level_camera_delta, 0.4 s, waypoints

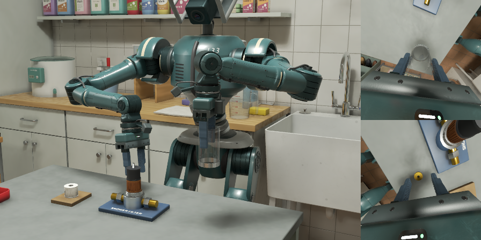R -144 447 1403, 8 98 -17, -60 -9 -79, 52. L 72 301 1203, 1 100 0, 34 0 94, 56. Base. Camera 528, 0 20 98, 100 0 0

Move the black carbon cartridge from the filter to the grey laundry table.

R498447446465532468514 L500500500500500500490 B500500500
